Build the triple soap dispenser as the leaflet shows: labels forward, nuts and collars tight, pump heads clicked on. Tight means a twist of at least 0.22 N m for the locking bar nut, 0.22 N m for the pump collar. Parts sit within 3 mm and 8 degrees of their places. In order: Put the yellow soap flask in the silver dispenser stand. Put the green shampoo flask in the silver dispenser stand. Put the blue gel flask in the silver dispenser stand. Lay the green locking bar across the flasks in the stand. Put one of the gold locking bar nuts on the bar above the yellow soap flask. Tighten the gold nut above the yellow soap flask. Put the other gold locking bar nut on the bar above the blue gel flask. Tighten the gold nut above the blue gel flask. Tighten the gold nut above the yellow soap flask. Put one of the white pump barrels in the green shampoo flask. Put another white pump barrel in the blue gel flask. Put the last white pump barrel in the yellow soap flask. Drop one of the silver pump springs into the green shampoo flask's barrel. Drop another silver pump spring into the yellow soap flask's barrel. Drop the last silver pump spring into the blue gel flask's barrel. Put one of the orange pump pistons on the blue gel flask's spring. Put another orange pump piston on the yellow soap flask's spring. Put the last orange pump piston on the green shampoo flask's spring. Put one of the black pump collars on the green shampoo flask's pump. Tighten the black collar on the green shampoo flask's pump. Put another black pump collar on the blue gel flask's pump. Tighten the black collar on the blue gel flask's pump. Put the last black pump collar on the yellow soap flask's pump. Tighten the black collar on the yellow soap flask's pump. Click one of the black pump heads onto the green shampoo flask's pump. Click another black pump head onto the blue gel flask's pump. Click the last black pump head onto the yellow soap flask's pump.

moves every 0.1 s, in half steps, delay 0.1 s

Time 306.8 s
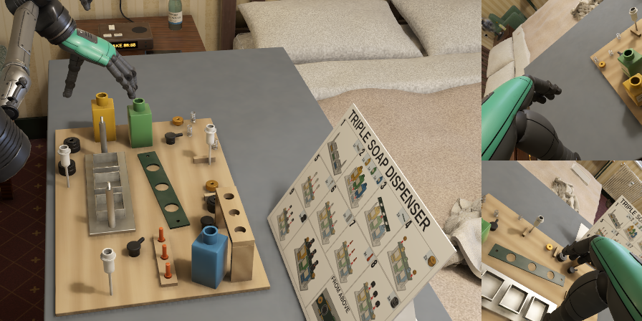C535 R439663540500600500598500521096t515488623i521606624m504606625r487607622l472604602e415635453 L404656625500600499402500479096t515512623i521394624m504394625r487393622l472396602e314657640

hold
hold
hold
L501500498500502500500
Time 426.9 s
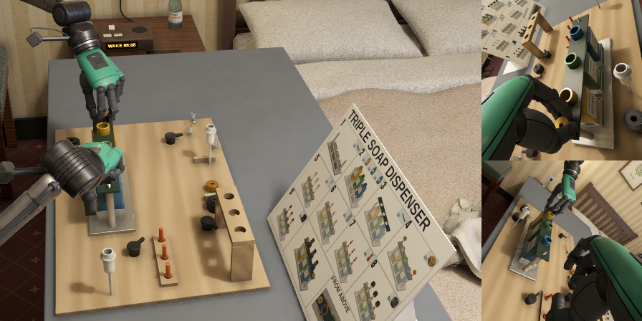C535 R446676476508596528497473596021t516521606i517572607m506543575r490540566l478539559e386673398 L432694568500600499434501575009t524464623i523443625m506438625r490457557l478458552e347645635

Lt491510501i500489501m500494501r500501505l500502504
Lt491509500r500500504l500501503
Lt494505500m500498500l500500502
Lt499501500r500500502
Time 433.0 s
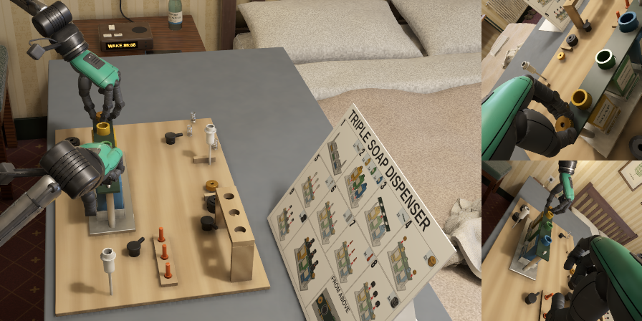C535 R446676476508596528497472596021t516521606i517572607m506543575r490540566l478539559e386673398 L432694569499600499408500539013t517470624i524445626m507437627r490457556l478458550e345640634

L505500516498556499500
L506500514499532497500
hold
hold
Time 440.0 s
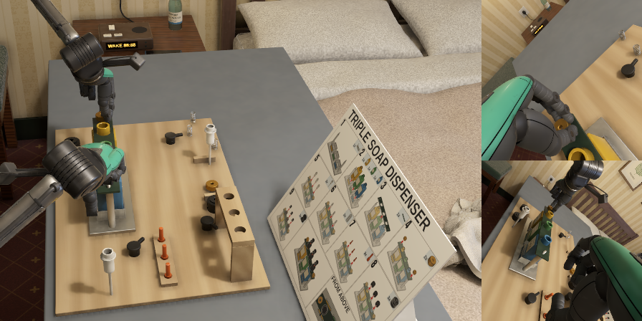C535 R447676476507596528497472596021t516521606i517572607m506543575r490540566l478539559e386672398 L434695571501600501491501400007t521467624i523450624m506440624r490459558l479459552e374620600

L490500502500608500500t495489497i499505499m500506498r499499499l500499499e440524586
L489498503500606500500e433534591
L490500506500606500500e428556596
L492498507498608499500t493488497i498506498m500507498r500498499e425568589
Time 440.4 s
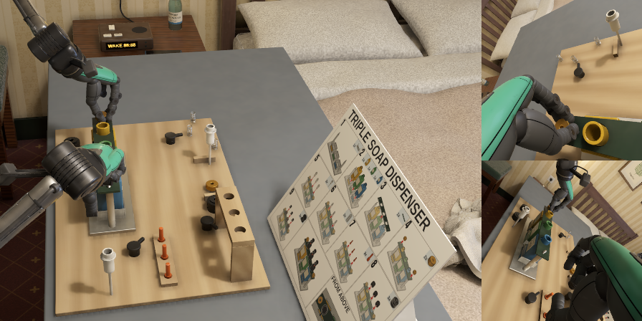C535 R447676476507596528497472596021t516521606i517572607m506543575r490540566l478539559e386672398 L434694570500600500424500435006t524466624i524450625m506440625r490458556l478458551e362623616

L493500510499606497500e426568574
L495500511501604498500e432556557
L494500512501602498500t492488496i498509497m500508497e447554542
L497500514498596499500e462544530
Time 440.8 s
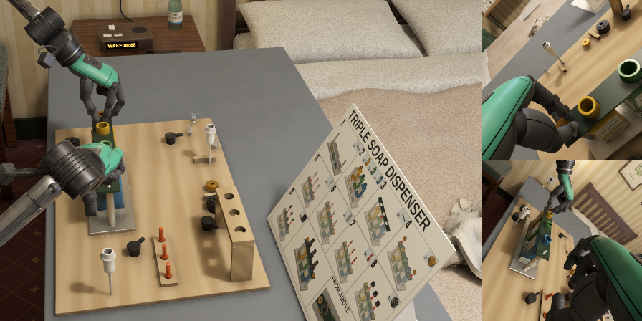C535 R447676476507596528497472596021t516521606i517572607m506543575r490540566l478539559e386672398 L433694569500600500400500507005t526464624i524449626m506440625r490457556l478458551e349635631

L499500515498590499500e484542519
L501500516499580497500e497544514
L502500517499568497500
L502500517498544499500
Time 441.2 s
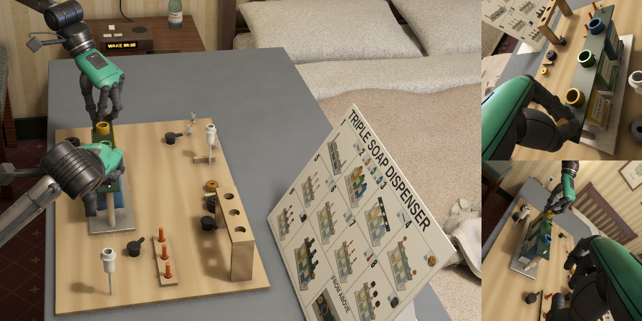C535 R447676476508596528497472596021t516521606i517572607m506543575r490540566l478539559e386673398 L432694569500600499423500563001t528461622i525449626m506441625r490457556l478458551e345644635

L504500518498520499500
hold
hold
L500500504500500500500
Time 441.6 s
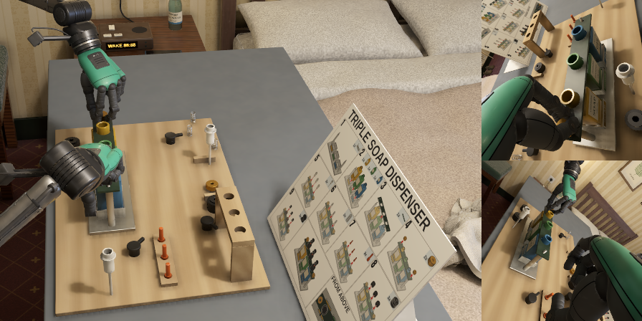C535 R446676476508596528497472596021t516521606i517572607m506543575r490540566l478539559e386672398 L432694569500600498433501574000t528459622i525448626m506441625r490457556l478458551e347646636

hold
hold
hold
Lm500508497
L499500502i497509497
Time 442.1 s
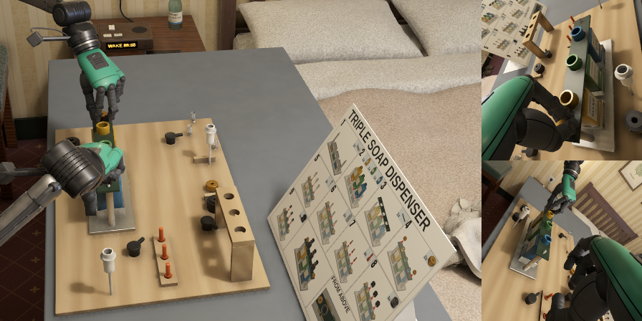C535 R447676476507596528497472596021t516521606i517572607m506543575r490540566l478539559e386672398 L432694568500600498433501574000t526460622i524450626m506442625r490457556l478458551e347646635

Lt491493498
Li497508497
L502500505t492493497
L499500502
Li498507497
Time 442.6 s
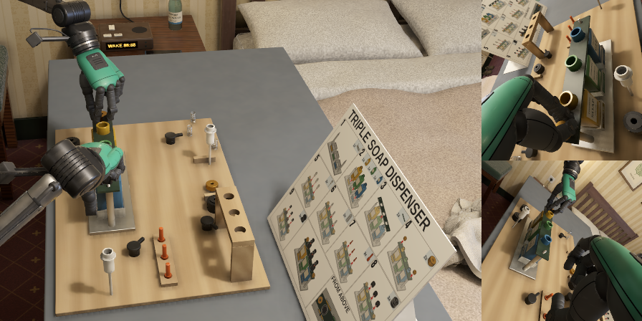C535 R447676476507596528497473596021t516521606i517572607m506543575r490540566l478539559e386672398 L432694568500600498433501574000t525461622i523451625m506443625r490457556l478458551e347646635

Lt493493497
Lt493494497i498505498
hold
Lt494496498i499502499m500505498r500500501
Lt493504500i502492502m500498499r500501502l500500502
Lt492513501i502480502m500491500r500501505l501503505
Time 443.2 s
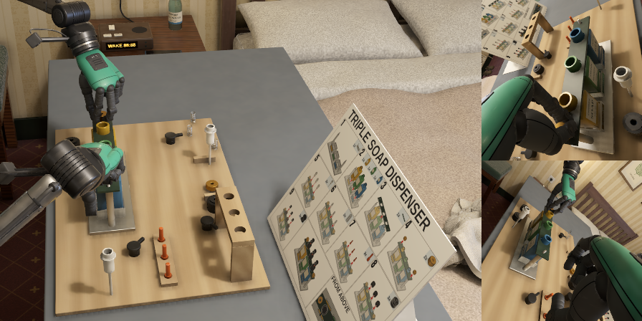C535 R447676476507596528497473596021t516521606i517572607m506543575r490540566l478539559e386672398 L432694567500600498433501574000t523462622i522452625m506444625r490457556l478458551e347646635

Lt492516502i502477502m500489501r500502505l501503506
Lt492515503m500491501l501502506
Lt494508501i500489499r500500502
L504500497t499501501i501491500r500500502
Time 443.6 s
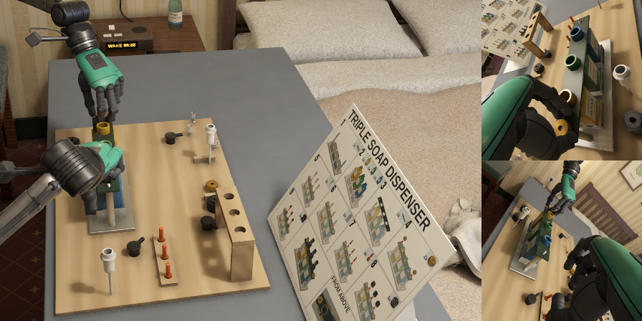C535 R446676477508596528496473596021t516521606i517572607m506543575r490540566l478539559e386672398 L431694568500600498433501574026t516477624i523437626m507433626r490459562l479461557e346646636

Lt501498500i501491500r500500502l500500501
Lt502497500i501490501r500500502
Lt501497500i501489501r500500502
Li501488502
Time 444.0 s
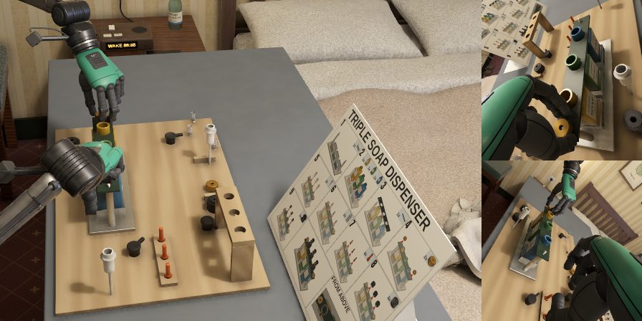C535 R446676477508596527497473596021t516521606i517572607m506543575r490540566l478539559e386672398 L431694568500600498433501574027t515477624i523437624m507432625r490459565l479461560e347646636

Li502487502r500501501
Li502487502r500501501
Lt500499500i502487502
Li502486502
L505498503502486501500i502485502
L511494514502464501500i502484503
L511494519502440501500
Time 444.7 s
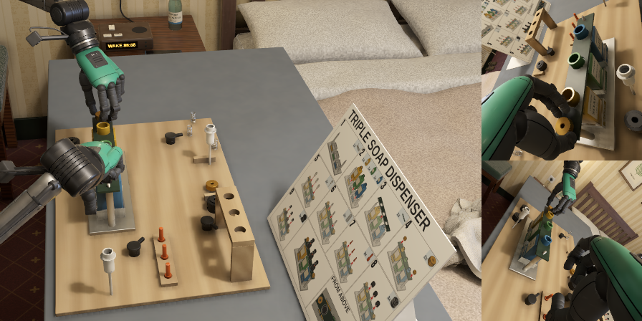C535 R446676477508596527497473596021t516521606i517572607m506543575r490540566l478539559e386672398 L432694570500600499428501569029t515475624i524430625m507431625r490460566l479461560e346646636

L505494512500420500500
L501494507500410500500i499508499e500468491
L500496504501404498500i499511499
L501498503503400499500
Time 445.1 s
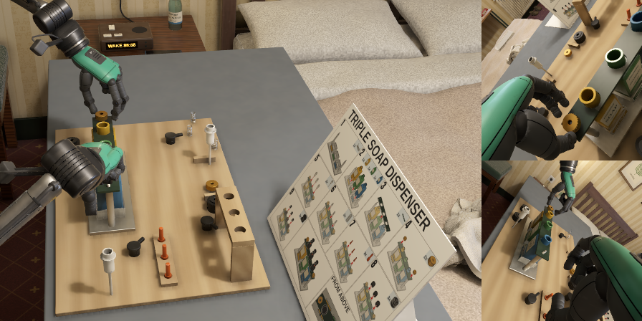C535 R447676476508596528497473596021t516521606i517572607m506543575r490540566l478539559e386672398 L433693572500600498402500518031t515475624i524425626m507431625r490460566l479461560e344642635

L503500499502396501500e560450457
L504498500502394501500i500502500
L504498500503392499500e579448430
L503498499503392499500
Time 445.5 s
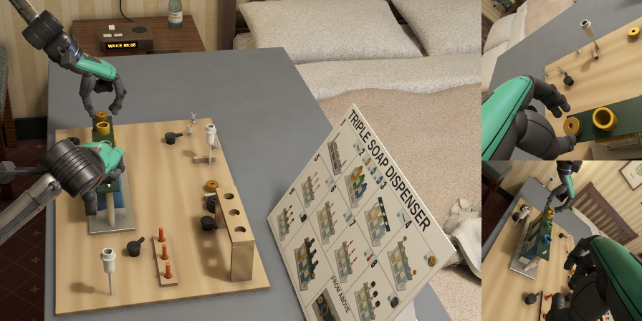C535 R447676476507596527497473596021t516521606i517572607m506543575r490540566l478539559e386672398 L433693573501600499416500446031t513477624i524431626m507431625r490460566l479461560e355633627

L503498499502392501500t503496500e576472422
L504500502502392501500t505494500
L504502502502392501500t504493500e563492426
L503502504502394501500t505492499e550484425
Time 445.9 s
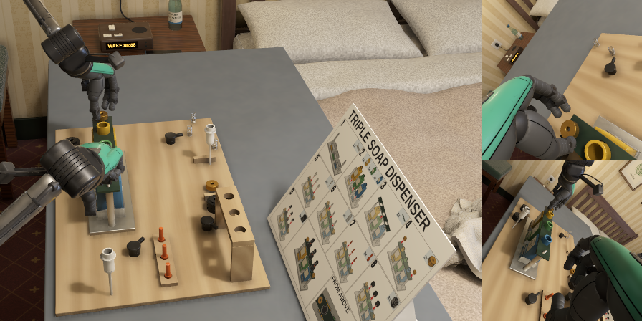C535 R446676476508596528497473596021t516521606i517572607m506543575r490540566l478539559e386672398 L433693572502600500478500402032t513479625i524432626m507431625r490460566l479461560e370627613

L501504503502394501500t503492499e539480424
L500504504502396501500e533486432
L501506503502414501500t500495499e525498452
L499506502500438500500t498498500i500505500m500504500
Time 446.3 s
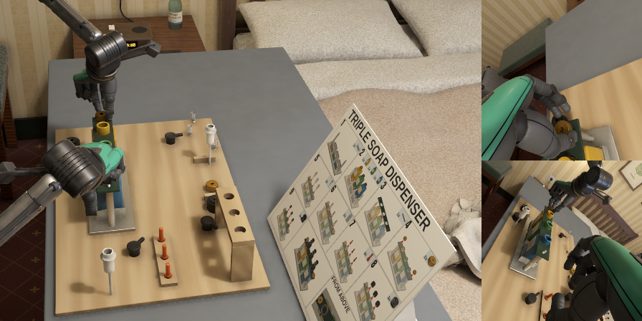C535 R447676476507596528497473596021t516521606i517572607m506543575r490540566l478539559e386672398 L434694573501600502551501414026t518473625i524432626m507431625r490460566l479461560e379624598

L499506502499468502500t498501500i500507500m500505500
L499502502499490502500t498503501i500507500m500505500
Lt499502500i499507500m500506500
L498498499i499507500m500506500
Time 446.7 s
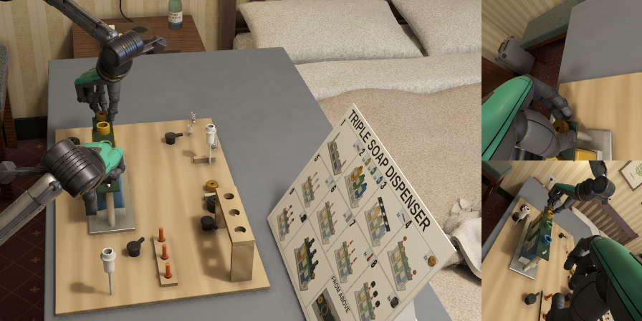C535 R447676477507596528497473596021t516521606i517572607m506543575r490540566l478539559e386672398 L434695574500600502568502427020t516473625i524439626m506437626r490460566l479461560e382626595

Li500507500m500506500
Li500507499m500500499
Lt500494499i500503498m499503498
L501500498t500489498i499503498m499506497r500500497l500499498
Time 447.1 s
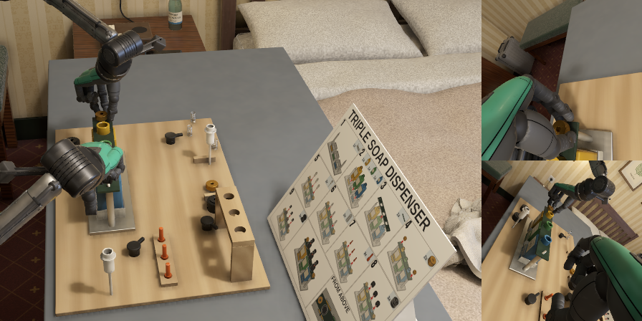C535 R447676477507596528497473596021t516521606i517572607m506543575r490540566l478539559e386672398 L434695574500600502568502426015t515474624i524448626m507439626r490460566l479461560e381625595

Lt501485496i499503498m499509497l501500497
L498500499500504500500t500493498i499501499m500507497r500500497l501500497
L498498499500526500500t498499500i500498501m500506498r500500497l501500497e491486500
L499498497500552500500t497499500i500498501m500507497r500500497
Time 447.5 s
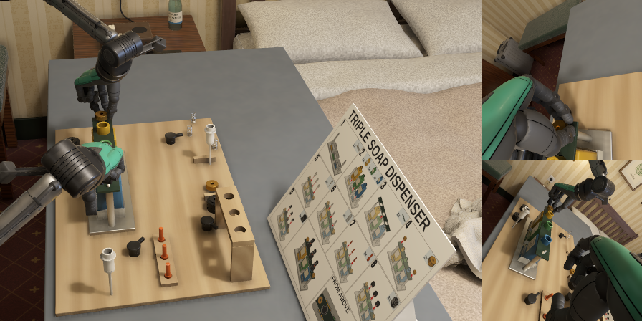C535 R447676477507596528497473596021t516521606i517572607m506543575r490540566l478539559e386672398 L434695574500600502565502424007t518467623i522450623m506440626r490460563l479461557e381625595

L499500497498578499500t496497499r500500497l500500498
L497500496498596499500t498493498i500502499m500505498r500500497l500500498e463474533
L496498495500606500500t497493498m500504498l500499498
L493498496502608501500t496493498i500503499m500504499r500499498l500499498
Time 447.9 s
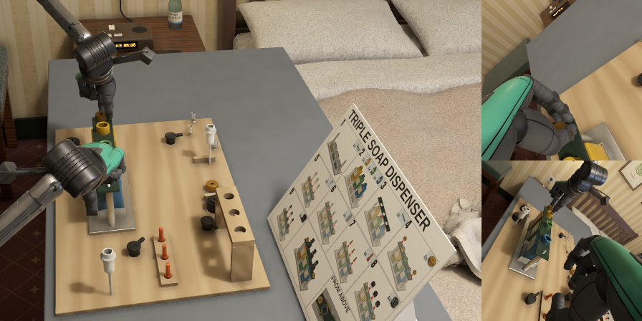C535 R447676476507596528497473596021t516521606i517572607m506543575r490540566l478539559e386672398 L435695573501600501512501401003t521465623i523450624m506444624r491460559l479461554e376621599

L490498497500608500500t495494498m500504498
L489498499500606500500t494493498i499504499m499505498r499499498l500499499e436522589
L490498502500606500500i499505499m499505499r499499499l500499499e433536591
L491500504500608500500t493494498e428558596
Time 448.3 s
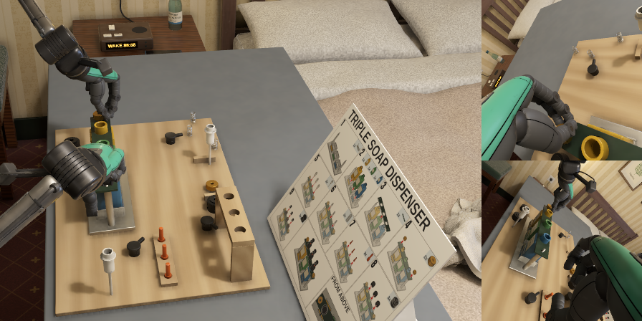C535 R447676476507596528497472596021t516521606i517572607m506543575r490540566l478539559e386672398 L434695572501600500439500421000t524460622i523449624m506447623r490459557l479459552e365621612

L491500504500608500500i498507498m500503500r500498499l500499499
L489502508498606499500t491494498m500503499
L490502511499604497500i498509497
L489502512499604497500t489498500
